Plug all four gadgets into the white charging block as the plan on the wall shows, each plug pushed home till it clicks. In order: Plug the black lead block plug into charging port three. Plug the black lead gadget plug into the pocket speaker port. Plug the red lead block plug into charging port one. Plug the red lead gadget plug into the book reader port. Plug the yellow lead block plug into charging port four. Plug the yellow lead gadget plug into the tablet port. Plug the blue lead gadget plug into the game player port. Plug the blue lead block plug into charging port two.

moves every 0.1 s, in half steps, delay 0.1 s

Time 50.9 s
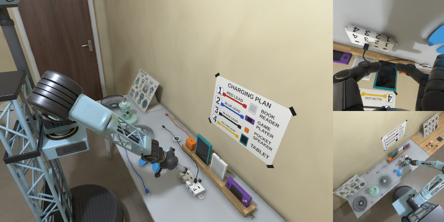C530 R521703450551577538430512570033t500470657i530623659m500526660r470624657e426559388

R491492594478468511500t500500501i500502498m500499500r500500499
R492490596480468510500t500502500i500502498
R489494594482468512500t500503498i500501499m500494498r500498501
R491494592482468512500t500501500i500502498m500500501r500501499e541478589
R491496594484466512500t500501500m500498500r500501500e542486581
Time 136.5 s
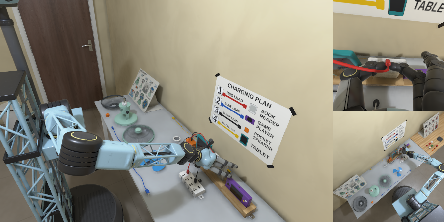C530 R576693447577551537546495411005t500483658i530594676m500511662r470595676e435606367

R500496500e498496500
R500494500e498496500
R498492500t500517489m500474482r500499500e498492500
R498490500t500514491i500497501m500479486r500497501e498492500
R498492498t500510493i500495502m500484490r500495502
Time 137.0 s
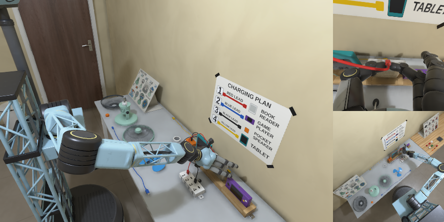C530 R576692447577552537546495411005t500483658i530594676m500511662r470594677e434605367

R498496498t500509494i500498501m500486492r500498501
Ri500501500r500501500
hold
hold
Ri500501499r500501499
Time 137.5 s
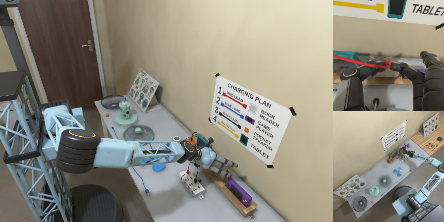C530 R575691446577552537546495411005t500483658i530593677m500511662r470593677e434604367

hold
hold
R500498502495500507500
R501494504493500514500
R501494506491500516500t500510493i500501500m500485490r500501500
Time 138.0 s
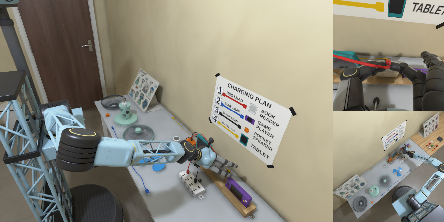C530 R576691447575555536546495411005t500483658i530593676m500511662r470594676e437595373

R500496502489500517500t500512492m500482488
R500496500490500519500t500513491m500479486
R501492504490502519500t500515490m500477484
R502492502491502516500t500517488m500473480
R502494500491500514500t500518488m500472479
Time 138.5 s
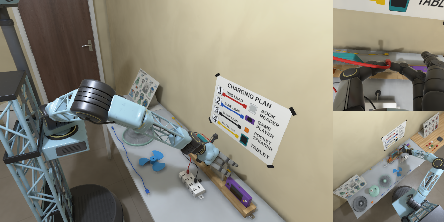C530 R576690447566568531546495411005t500483658i530594676m500511662r470595676e446567401

R500494500491500514500
R500494502491502514500
R500494502490502512500
R502496502491502514500
R502494502489500517500t500517489m500473481
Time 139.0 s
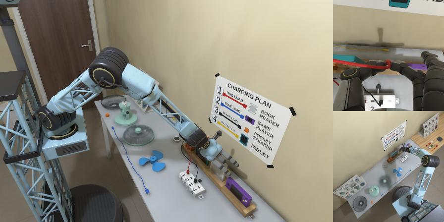C530 R576688447558577526546494411005t500483658i530594676m500511662r470595676e452555429

R503494503489500517500t500517488e521484600
R500496502489502517500t500518487m500472479
R500498500488502519500t500517489m500473481r500499500e520500586
R503498505485500524500t500517488e523510587
R503498503483500526500t500518488m500472479
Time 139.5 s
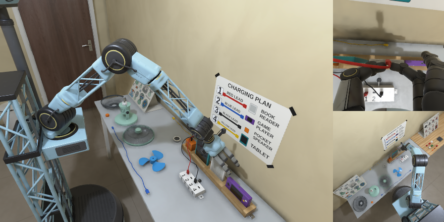C530 R576686447545587518547494412005t500483658i530594676m500511662r470594676e457553453

R502498502483502526500r500501500
R502498502486502521500
R502500502489500517500
R502504500492500512500
Rm500472480
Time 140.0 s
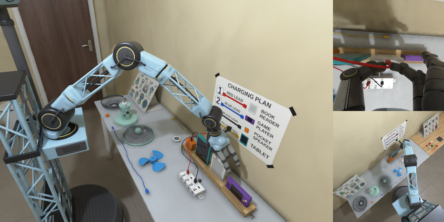C530 R576686447528596507547493412005t500483658i530594676m500511662r470595676e462558467

R498502502t500514490i500498501m500477484r500498501
Rt500511493i500495502m500482489r500495502
Rt500509494i500496502m500486491r500496501
Ri500499500r500499500
Ri500502499r500502499
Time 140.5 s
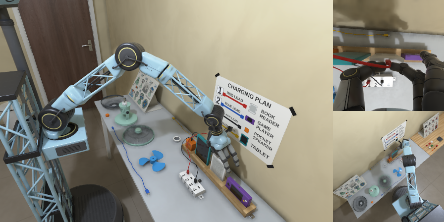C530 R577686447527596506547492412005t500483658i530591678m500511662r470590678e462559468

hold
hold
R500504500i500502499r500502499
R498508500
R498508500
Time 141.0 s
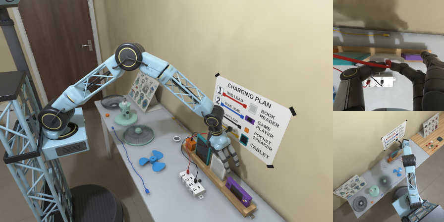C530 R576687447527596506547492412005t500483658i530594676m500511662r470593676e463559468

R498508498
R498506498
R500506500
R500504500
R498504500
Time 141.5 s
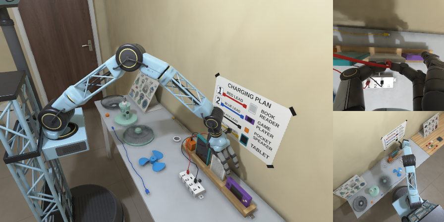C530 R576689447527596506547492412005t500483658i530594676m500511662r470594676e463560467

R498504498
hold
R500504500
R500504500
R500504500t500510494m500484490r500501500
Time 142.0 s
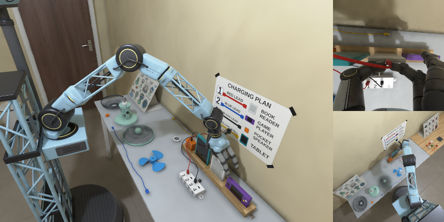C530 R576689447527596506547492412005t500483658i530594676m500512662r470594676e463560467

R500504500t500511493i500501500m500481488
R500506500t500513492m500479486
Rt500515491m500476484
Rt500516489m500474481
Rt500518488m500472479
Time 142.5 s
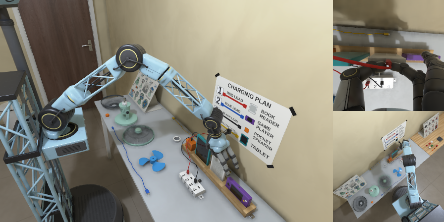C530 R576690447527596506547492412005t500483658i530595676m500512662r470595676e463560467

hold
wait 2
R500506500496500501500
R500506502492500500500
hold
hold
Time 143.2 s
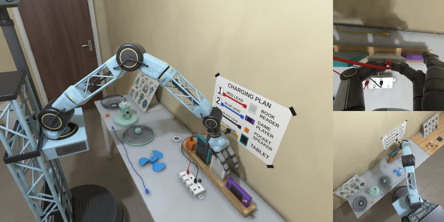C530 R576690447528596503547489413005t500483658i530595676m500512662r470595676e463560470

R500508500
hold
R500508500
R500510500
hold
hold
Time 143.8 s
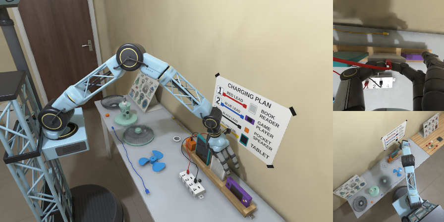C530 R576690447528596503547489413005t500483658i530595676m500512662r470595676e463560470

R500512500
hold
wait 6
R500512502
hold
hold
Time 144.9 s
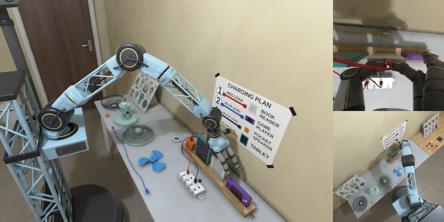C530 R576690447528596503547489413005t500483657i530595676m500512662r470595676e464560470

R500512502t500517489m500471478
hold
R500512502
R500514502
hold
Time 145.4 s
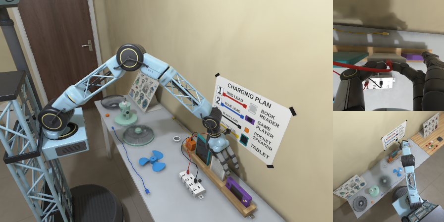C530 R576691447528596503547489413005t500484657i530595676m500512662r470595676e464560470

hold
R498514502
hold
hold
R500514502t500516491
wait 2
R500514502498500502500
R500514502497500505500
R501512504493500506500
